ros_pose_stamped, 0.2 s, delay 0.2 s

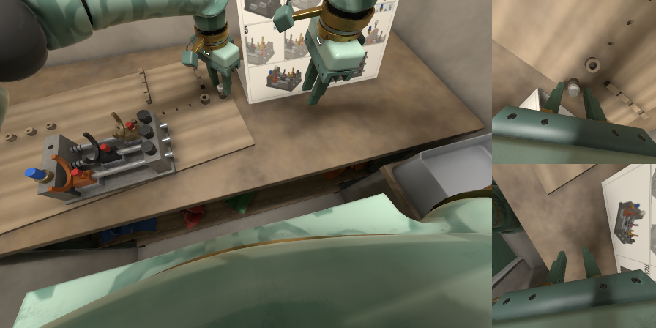R 415 -223 967, 0 1 -100, 99 -11 0, 30. L 569 -50 886, 0 -1 -100, 83 55 0, 38. Base. Camera 165 -15 1253, 39 -10 -91, -25 -97 0
right_pose: {position: {x: 0.4152, y: -0.2233, z: 0.9674}, orientation: {x: -0.745, y: -0.667, z: -0.004, w: 0.001}}
right_gripper: {position: 0.0303}
left_pose: {position: {x: 0.5695, y: -0.0501, z: 0.8863}, orientation: {x: 0.473, y: 0.881, z: -0.002, w: 0.003}}
left_gripper: {position: 0.0376}
base: {forward: 0.0000, left: 0.0000, turn_left: 0.000}

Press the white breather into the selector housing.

right_pose: {position: {x: 0.4152, y: -0.2232, z: 0.9673}, orientation: {x: -0.745, y: -0.667, z: -0.004, w: 0.001}}
left_pose: {position: {x: 0.5700, y: -0.0503, z: 0.8866}, orientation: {x: 0.473, y: 0.881, z: -0.002, w: 0.003}}
left_gripper: {position: 0.0000}
base: {forward: -0.0001, left: 0.0000, turn_left: 0.000}
